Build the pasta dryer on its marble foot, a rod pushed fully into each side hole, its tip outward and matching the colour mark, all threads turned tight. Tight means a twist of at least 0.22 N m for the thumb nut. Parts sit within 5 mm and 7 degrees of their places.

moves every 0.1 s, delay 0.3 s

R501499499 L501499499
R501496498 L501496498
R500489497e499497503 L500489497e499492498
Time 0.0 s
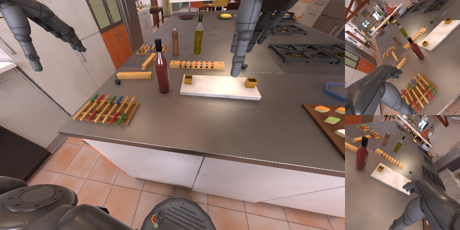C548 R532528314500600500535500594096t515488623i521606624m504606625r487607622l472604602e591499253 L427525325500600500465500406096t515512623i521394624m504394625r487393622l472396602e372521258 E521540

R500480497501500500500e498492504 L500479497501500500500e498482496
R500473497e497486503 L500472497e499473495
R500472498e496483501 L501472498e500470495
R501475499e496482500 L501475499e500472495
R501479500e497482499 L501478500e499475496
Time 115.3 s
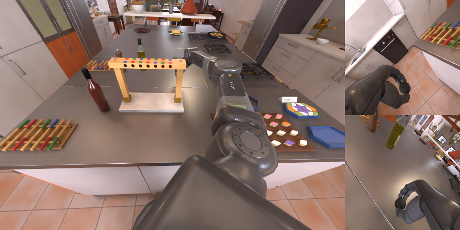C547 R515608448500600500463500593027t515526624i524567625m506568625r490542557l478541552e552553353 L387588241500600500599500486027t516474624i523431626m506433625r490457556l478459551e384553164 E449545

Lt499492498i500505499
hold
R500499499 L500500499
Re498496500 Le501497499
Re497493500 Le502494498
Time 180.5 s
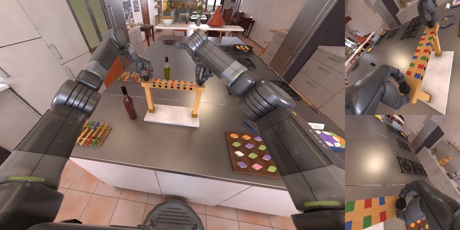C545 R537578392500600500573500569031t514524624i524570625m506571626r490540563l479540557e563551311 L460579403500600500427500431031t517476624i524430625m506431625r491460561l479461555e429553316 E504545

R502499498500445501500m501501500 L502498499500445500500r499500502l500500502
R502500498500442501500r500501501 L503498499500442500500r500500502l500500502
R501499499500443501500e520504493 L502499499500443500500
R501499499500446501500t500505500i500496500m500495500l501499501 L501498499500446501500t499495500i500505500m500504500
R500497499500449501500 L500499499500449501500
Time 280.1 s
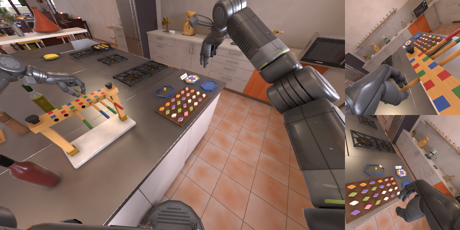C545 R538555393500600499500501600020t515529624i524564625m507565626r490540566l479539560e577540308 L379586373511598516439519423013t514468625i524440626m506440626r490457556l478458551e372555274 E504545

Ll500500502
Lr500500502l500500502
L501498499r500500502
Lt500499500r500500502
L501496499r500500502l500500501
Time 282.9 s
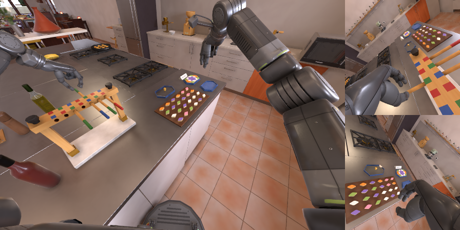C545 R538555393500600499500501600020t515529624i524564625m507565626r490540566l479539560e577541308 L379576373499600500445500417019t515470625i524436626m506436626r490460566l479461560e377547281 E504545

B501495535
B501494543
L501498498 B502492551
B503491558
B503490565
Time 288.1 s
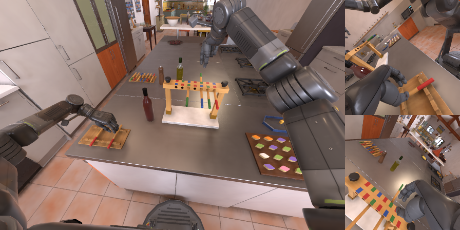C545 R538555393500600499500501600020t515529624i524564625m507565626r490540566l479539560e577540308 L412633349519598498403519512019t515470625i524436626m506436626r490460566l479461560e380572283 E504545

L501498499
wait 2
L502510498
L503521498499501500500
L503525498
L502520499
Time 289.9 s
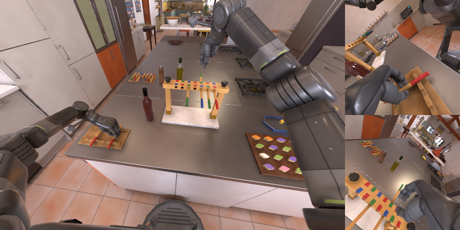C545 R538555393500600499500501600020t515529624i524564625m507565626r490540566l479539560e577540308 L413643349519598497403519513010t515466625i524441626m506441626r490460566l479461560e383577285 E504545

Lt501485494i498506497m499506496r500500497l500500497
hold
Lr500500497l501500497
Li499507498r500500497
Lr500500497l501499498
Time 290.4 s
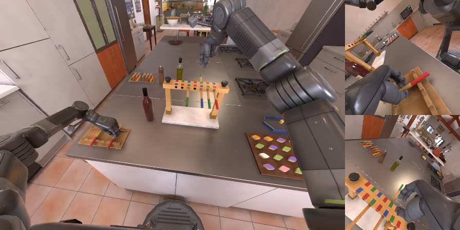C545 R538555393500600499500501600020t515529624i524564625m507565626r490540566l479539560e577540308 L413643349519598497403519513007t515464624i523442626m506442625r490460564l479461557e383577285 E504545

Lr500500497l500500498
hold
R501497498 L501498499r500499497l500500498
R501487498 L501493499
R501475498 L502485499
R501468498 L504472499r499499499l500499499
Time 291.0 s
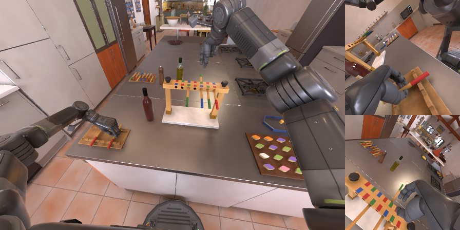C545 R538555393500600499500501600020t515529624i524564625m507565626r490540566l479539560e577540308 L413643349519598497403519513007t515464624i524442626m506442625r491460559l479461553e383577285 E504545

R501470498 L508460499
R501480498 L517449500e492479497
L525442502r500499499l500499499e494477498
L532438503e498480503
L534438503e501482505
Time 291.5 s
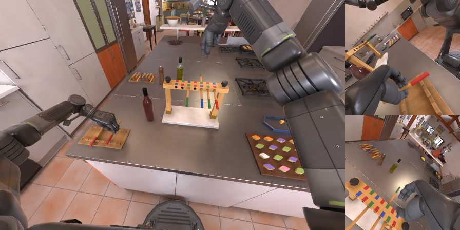C545 R537543393500600499500501600020t515529624i524564625m507565626r490540566l479539560e572533308 L415631349519598497403519513007t515464624i524442626m506442625r490459557l479459552e381573283 E504545

L535437503e504481509
L534438503e507481512
L534437502e510482515
L534437502e513479518
L535437503
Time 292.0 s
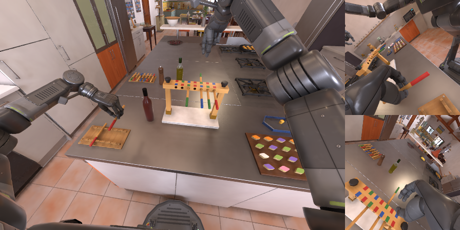C545 R538543393500600499500501600020t515529624i524564625m507565626r490540566l479539560e571532308 L432598351519598497403519513007t515464624i524442626m506442625r490458556l478458551e380560286 E504545

L535439503
L539444504
L543454504
L553469505e530482524
L561485506501500500500e532487523
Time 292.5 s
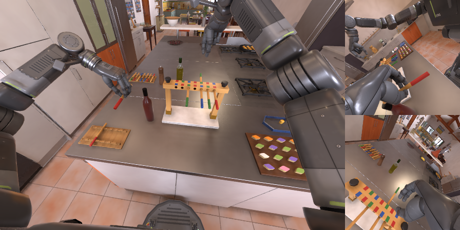C545 R537543393500600499500501600020t515529624i524564625m507565626r490540566l479539560e571532308 L447570353519598497403519513007t515464624i524442626m506442625r490458556l478458551e386552293 E504545

L568494508e538491525
L569498508e541495523
L570499508e546494523
L569500507e548494520
L570498507e555493519
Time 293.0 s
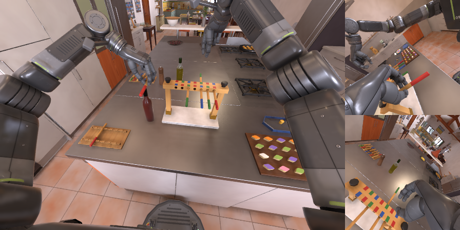C545 R537543393500600500500500600020t515529624i524564625m507565626r490540566l479539560e571532308 L479559358518598497403519513007t515464624i524442626m506442625r490458556l478458551e406543307 E504545

L570500508e559494515
L566504507e558497511
L558510506e554500508
L541527504e537511506
L524542503e517523503
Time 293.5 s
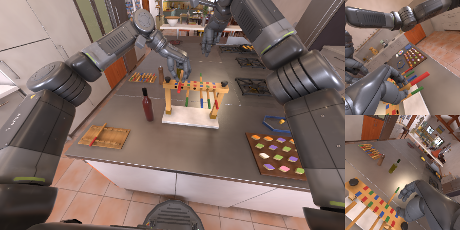C545 R537543392500600499500501600020t515529624i524564625m507565626r490540566l479539560e571532307 L514560362518598497403519513007t515464624i524442626m506442625r490458556l478458551e432540316 E504545

L508550501e501528503
L501548500e495527501
L497536499
L499522498
L500508498i499508497r500499500
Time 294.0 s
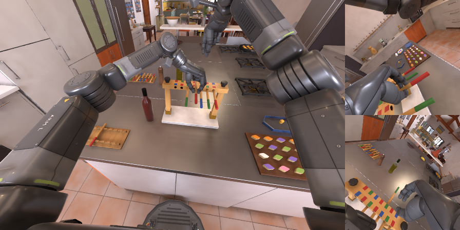C545 R537543392500600499500501600020t515529624i524564625m507565626r490540566l479539560e570532307 L526577364518598497403518513007t515464624i524442626m506442625r490458556l478458551e441547318 E504545

hold
hold
L499499499
hold
hold
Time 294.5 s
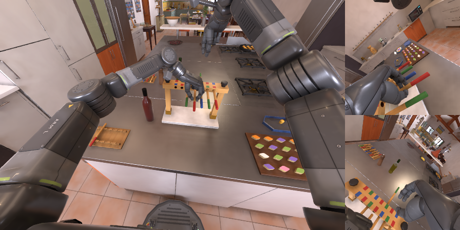C545 R537543392500600500500500600020t515529624i524564625m507565626r490540566l479539560e571532307 L526586364519598498403519513007t515465624i524443625m506442625r490457556l478458551e440553318 E504545

hold
R498499498 L498499498
hold
hold
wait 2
L499498501499499500500
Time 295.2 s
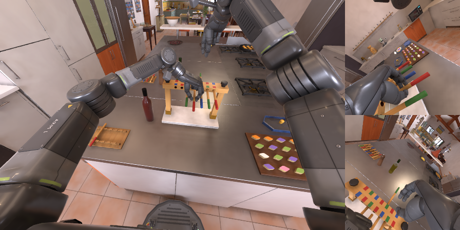C545 R537543392500600499500501600020t515529624i524564625m507565626r490540566l479539560e570532307 L526586364519598498403519513007t515465624i524443625m506442625r490457556l478458551e439553318 E504545

L499498503499498500500
L500498504499498500500
L501499504
L501499504
L501499504
L500499505
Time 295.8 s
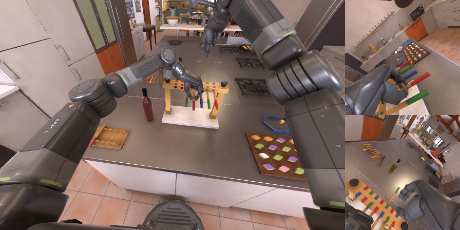C545 R537543392500600499500501600020t515529624i524564625m507565626r490540566l479539560e570532307 L526586366519598497402519511007t515465624i524443625m506442625r490457556l478458551e440553318 E504545

L500498505
L501498504
L500498504t503487496
L500499505
L500499505
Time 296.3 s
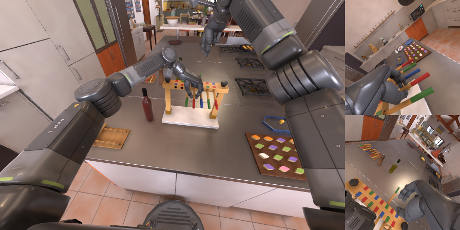C545 R537543392500600499500501600020t515529624i524564625m507565626r490540566l479539560e570532307 L526586369519598496402519511007t515465624i524443625m506442625r490457556l478458551e444553318 E504545

L500499505
L500499504
L500499503
L500499501
hold
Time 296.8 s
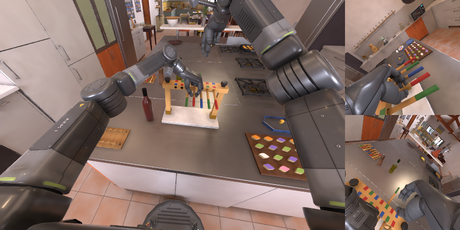C545 R537543392500600499500501600020t515529624i524564625m507565626r490540566l479539560e570532307 L527586372519598496402519511007t515465624i524443625m506442625r490457556l478458551e449552318 E504545

L499499498
hold
hold
L499499498
hold
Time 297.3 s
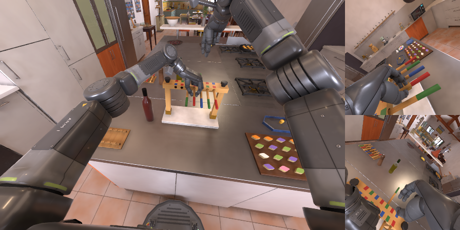C545 R537543392500600499500501600020t515529624i524564625m507565626r490540566l479539560e570532308 L527586373519598497402519511007t515465624i524443625m506442625r490457556l478458551e451552318 E504545

hold
Lt502489497i498506498m500504499
Lt501496499i499502499m500501499
Lt500501500i500499500m500499500
Lt500501500i501499500m500499500
Lt500502500i500498500m500498500
Lt500502500i500498500m500498500
Lt500504500i500495500m500495500r500501501l500501501
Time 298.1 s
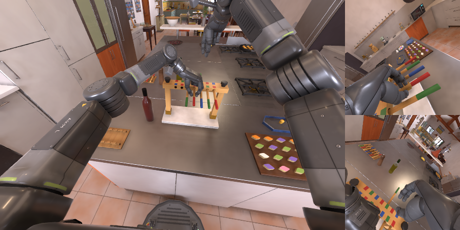C545 R537543392500600499500501600020t515529624i524564625m507565626r490540566l479539560e570532307 L527586373519598497402519511010t515466625i524442626m506441625r490457556l478458551e451552318 E504545

Lm500496500r500500503
Li500497500r500501504l501502505
Lr500502507
Ll500501503
Lr500501505l500500502
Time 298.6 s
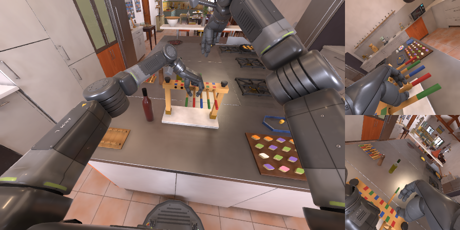C545 R537543392500600499500501600020t515529624i524564625m507565626r490540566l479539560e570532307 L527586373519598497402519511019t515470625i524437626m506436626r490458558l478459552e451552318 E504545

Lr500500502l500500502
Lr500500502
L499497498l500500502
L499493498
L499486498l500500502
L499473498500497500500
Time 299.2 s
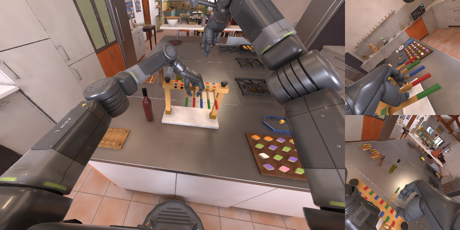C545 R537543392500600499500501600020t515529624i524564625m507565626r490540566l479539560e570532307 L527586373519598497402519511020t515471625i524436626m506436625r490460566l478461558e451552318 E504545

L497462497499493501500
L487459496498485503500e474475498
L474465494497477504500e453474497
L455477492497471505500
L441489490496468505500
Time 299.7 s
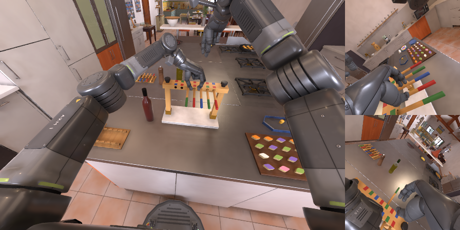C545 R537543392500600499500501600020t515529624i524564625m507565626r490540566l479539560e570532307 L526574373518598497402518504020t515471625i524436626m506436626r490460566l478461560e450547317 E504545

L434497489496467506500
L433499488496467506500e439481475
L433499488495467506500e447479471
L434499488495466506500e454481470
L434499489495466507500e461484470
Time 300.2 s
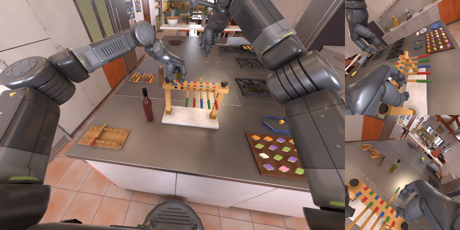C545 R537543392500600499500501600020t515529624i524564625m507565626r490540566l479539560e571532307 L501567369509600499412507454020t515471625i524436626m506436626r490460566l478461560e419536312 E504545

L434499490496467507500e467488472
L434500490495467507500e471492473
L434500490495467506500e475493474
L435501490497466506500
L436504490499466506500
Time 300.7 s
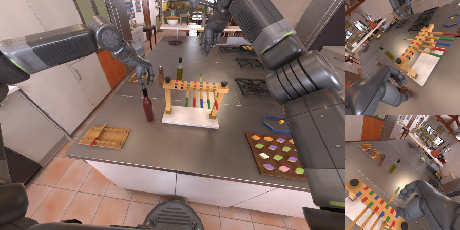C545 R537543392500600499500501600020t515529624i524564625m507565626r490540566l479539560e571532308 L466567364501600494452495412020t515471625i524436626m506436626r490460566l478461560e395528297 E504545

L443516490501467506500
L449530490503467505500
L456543492505467505500
L459550493506466505500e490516494
L461554493506466505500e495516500
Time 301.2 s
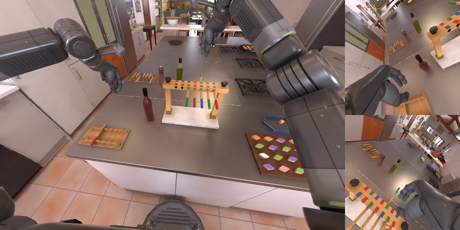C545 R537543393500600499500501600020t515529624i524564625m507565626r490540566l479539560e571532308 L434572359497600491509492401020t515471625i524436626m506436626r490460566l478461560e383527284 E504545

L462553493506467505500e498517504
L461555492506467505500e500519507
L462554492506467505500e503518510
L462553493507467504500e506518513
L462553493507466504500
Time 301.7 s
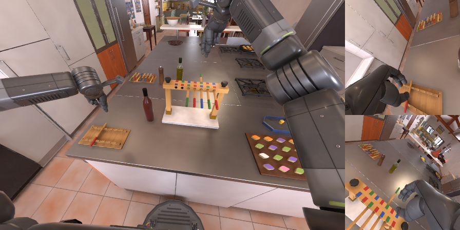C545 R537543393500600499500501600020t515529624i524564625m507565626r490540566l479539560e571532308 L413598356492600498563504422020t515471625i524436626m506436626r490460566l478461560e378536280 E504545

L463551494506468504500
L466548494505470504500
L475535495504478504500
L485522496503486503500
L494509497502493501500
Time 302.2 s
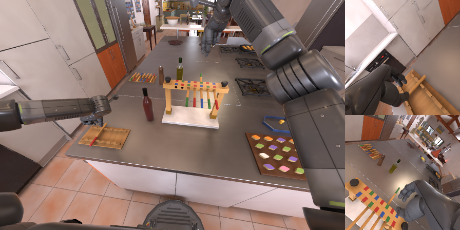C545 R537543393500600500500500600020t515529624i524564625m507565626r490540566l479539560e571532308 L393625353485599502594515469020t515471625i524436626m506436626r490460566l478461560e380546286 E504545

hold
L500498499
hold
R501499499
hold
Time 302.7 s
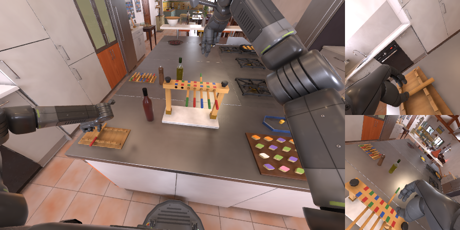C545 R537543392500600500500500600020t515529624i524564625m507565626r490540566l479539560e571532308 L387634352482598503598519488020t515471625i524436626m506436626r490460566l478461560e383552290 E504545

L502498499
L503498499
hold
hold
hold
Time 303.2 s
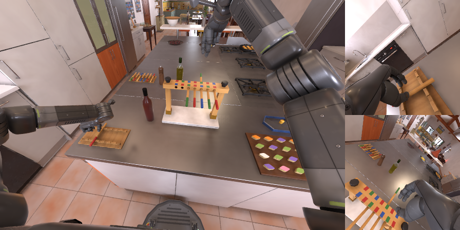C545 R537543393500600499500501600020t515529624i524564625m507565626r490540566l479539560e571532308 L387634352482598503597519488020t515471625i524436626m506436626r490460566l478461560e383552290 E504545

L501508500
L500518500500500501500
L501522499e506516506
L501519499
L501511499
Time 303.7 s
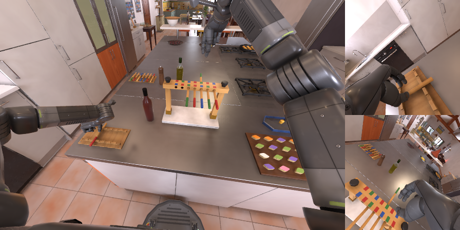C545 R537543393500600500500500600020t515529624i524564625m507565626r490540566l479539560e571532308 L387636352482598503597519488020t515471625i524436626m506436626r490460566l478461560e383553290 E504545

L500505499
hold
hold
L501498499
Lt500494500i500506500m500505500
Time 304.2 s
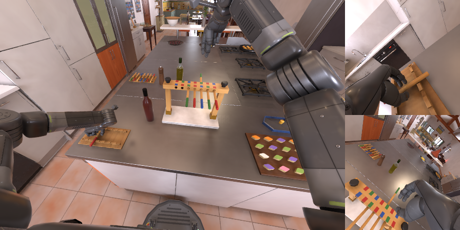C545 R537543393500600499500501600020t515529624i524564625m507565626r490540566l479539560e571532308 L387644352481598503597519488020t515471625i524436626m506436626r490460566l478461560e385559292 E504545

hold
Lt500494500i500506500m500506500
Lt500494500i500506500m500506500
Lt500499500i500501500m500506500
Lt500495498i499503499m500502499
Lt501489496i498505498m500503497r500500498l501500498
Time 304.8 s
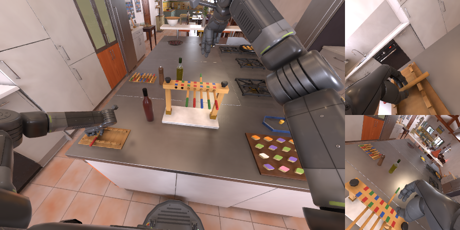C545 R537543393500600499500501600020t515529624i524564625m507565626r490540566l479539560e571532308 L387644352481598503597519488010t515466625i524441626m506441626r490460566l478461560e385559292 E504545

Lt501484494i498507497m500505496r500500497
L501499499l501499497
Lr500500497
Lt502487496r500500497l501500498
Lr500500497l500500498
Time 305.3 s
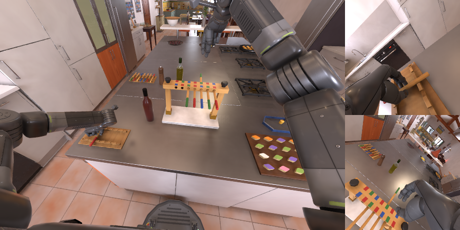C545 R537543393500600499500501600020t515529624i524564625m507565626r490540566l479539560e571532308 L387644352481598503597519488007t515464624i524442626m507442625r490460564l479461558e385559292 E504545

hold
L501497499r500500497l500500498
L501492499
L501484499500501500500r500499497l500499498
L504471499500503500500
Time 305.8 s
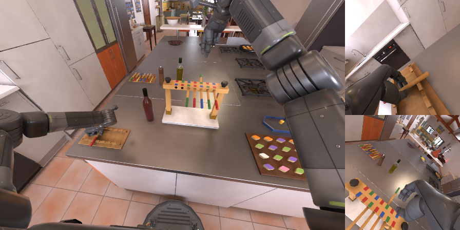C545 R537543393500600499500501600020t515529624i524564625m507565626r490540566l479539560e571532308 L387644352481598503597519488007t515465624i524443625m507442625r491460560l479460554e385559292 E504545

L509458499500506500500
Re498499500 L518447499500513500500r499499499l500499498e490477488
L526441500500519500500e489473485
L532438500500523500500e490476485
L534437500500525500500r500498499e491477484
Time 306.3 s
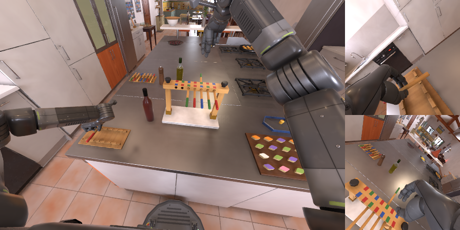C545 R537543393500600499500501600020t515529624i524564625m507565626r490540566l479539560e571532308 L390628352481598504596519478007t515465624i523443625m507442625r490459557l479459552e381552287 E504545

L535437501500526500500
L535437500500527501500
L535436501500527500500
L535436500500526500500e498481490
L534439500500525500500e501480493
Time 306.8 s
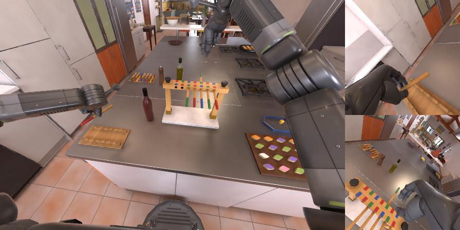C545 R537543393500600499500501600020t515529624i524564625m507565626r490540566l479539560e571532308 L405600354484598511580519444007t515465624i523443625m507442625r490457556l478458551e377542281 E504545

L532443500500524500500e502481494
L524457501500518500500
L516470500500512500500
L508486499
L503495499500502500500
